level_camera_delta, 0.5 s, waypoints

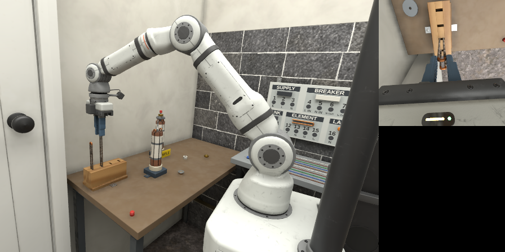R -333 230 758, 0 100 0, 80 0 -59, 17. Base. Camera 450, 2 23 97, 100 -9 0

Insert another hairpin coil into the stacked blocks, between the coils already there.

R512391510500515500494 B500500500
